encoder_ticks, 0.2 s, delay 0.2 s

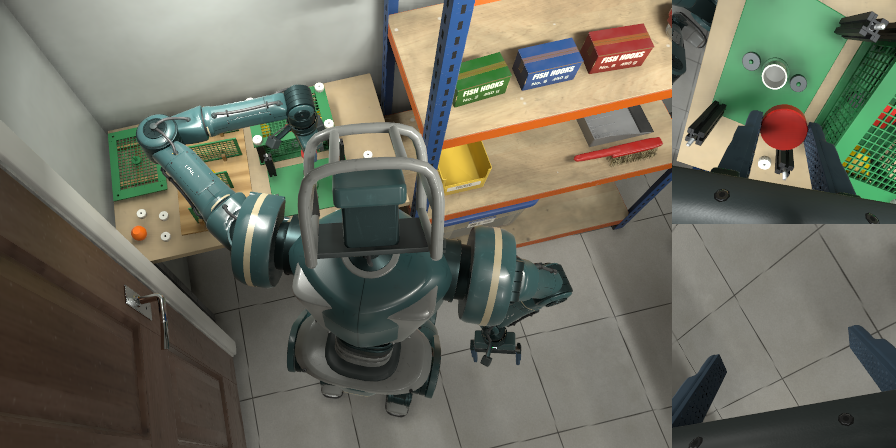R joints 22 34 -124 57 -131 32 -110, 56 -375 435, -29 -25 -92, -7 97 -24, 110. L joints 89 57 -91 124 88 -89 12, 375 212 954, 1 0 -100, 82 58 1, 39. Torso joints 396. Base. Camera -313 -57 2205, 37 12 -92, 19 -98 -5
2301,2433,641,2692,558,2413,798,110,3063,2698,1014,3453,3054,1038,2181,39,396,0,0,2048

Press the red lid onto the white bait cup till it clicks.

2301,2433,641,2692,558,2413,798,110,3009,2724,986,3498,2990,1077,2192,29,396,0,0,2048
